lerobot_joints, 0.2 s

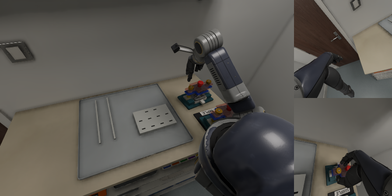R joints 79 68 -51 96 39 -100 37, 439 -531 219, 1 -1 -100, 68 -73 1, 40, tips 15 19 125, 23 74 125, 7 75 125, -10 40 66, -21 39 59. L joints 94 90 -43 97 93 -99 4, 368 451 347, 0 0 -100, -100 0 0, 96, tips 15 12 123, 21 -106 124, 4 -106 125, -13 -107 122, -28 -104 102. Torso joints 595. Base. Head -34 44. Camera 100 -46 601, 59 -41 -70, -57 -83 0
{"right_j1.pos": 78.7, "right_j2.pos": 68.1, "right_j3.pos": -50.8, "right_j4.pos": 96.3, "right_j5.pos": 39.3, "right_j6.pos": -100.3, "right_j7.pos": 36.6, "right_grip.pos": 42, "right_thumb_x.pos": 15.0, "right_thumb_y.pos": 19.3, "right_thumb_z.pos": 124.6, "right_index_x.pos": 23.5, "right_index_y.pos": 74.4, "right_index_z.pos": 125.5, "right_middle_x.pos": 6.7, "right_middle_y.pos": 74.6, "right_middle_z.pos": 125.4, "right_ring_x.pos": -9.6, "right_ring_y.pos": 40.4, "right_ring_z.pos": 66.4, "right_little_x.pos": -21.5, "right_little_y.pos": 39.5, "right_little_z.pos": 59.3, "left_j1.pos": 93.8, "left_j2.pos": 89.7, "left_j3.pos": -43.4, "left_j4.pos": 97.1, "left_j5.pos": 93.3, "left_j6.pos": -99.4, "left_j7.pos": 4.4, "left_grip.pos": 100, "left_thumb_x.pos": 15.1, "left_thumb_y.pos": 12.0, "left_thumb_z.pos": 123.1, "left_index_x.pos": 21.1, "left_index_y.pos": -105.7, "left_index_z.pos": 124.2, "left_middle_x.pos": 4.0, "left_middle_y.pos": -106.2, "left_middle_z.pos": 125.3, "left_ring_x.pos": -12.5, "left_ring_y.pos": -106.9, "left_ring_z.pos": 121.5, "left_little_x.pos": -28.1, "left_little_y.pos": -104.4, "left_little_z.pos": 102.2, "t1.pos": 595.4, "forward.pos": 0.0, "left.pos": 0.0, "turn_left.pos": 0.0, "pan.pos": -34.4, "tilt.pos": 44.0}

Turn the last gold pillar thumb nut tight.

{"right_j1.pos": 75.8, "right_j2.pos": 72.0, "right_j3.pos": -48.8, "right_j4.pos": 98.0, "right_j5.pos": 41.7, "right_j6.pos": -106.1, "right_j7.pos": 40.0, "right_grip.pos": 42, "right_thumb_x.pos": 14.5, "right_thumb_y.pos": 19.5, "right_thumb_z.pos": 124.4, "right_index_x.pos": 23.4, "right_index_y.pos": 74.6, "right_index_z.pos": 125.4, "right_middle_x.pos": 6.6, "right_middle_y.pos": 74.6, "right_middle_z.pos": 125.4, "right_ring_x.pos": -9.6, "right_ring_y.pos": 40.4, "right_ring_z.pos": 66.0, "right_little_x.pos": -20.8, "right_little_y.pos": 38.9, "right_little_z.pos": 59.4, "left_j1.pos": 93.8, "left_j2.pos": 89.6, "left_j3.pos": -43.4, "left_j4.pos": 97.2, "left_j5.pos": 93.3, "left_j6.pos": -99.3, "left_j7.pos": 4.4, "left_grip.pos": 100, "left_thumb_x.pos": 15.1, "left_thumb_y.pos": 12.0, "left_thumb_z.pos": 123.1, "left_index_x.pos": 21.1, "left_index_y.pos": -105.7, "left_index_z.pos": 124.2, "left_middle_x.pos": 4.0, "left_middle_y.pos": -106.2, "left_middle_z.pos": 125.3, "left_ring_x.pos": -12.5, "left_ring_y.pos": -106.9, "left_ring_z.pos": 121.5, "left_little_x.pos": -28.1, "left_little_y.pos": -104.4, "left_little_z.pos": 102.2, "t1.pos": 595.6, "forward.pos": -0.1, "left.pos": -0.1, "turn_left.pos": 0.0, "pan.pos": -34.4, "tilt.pos": 44.0}
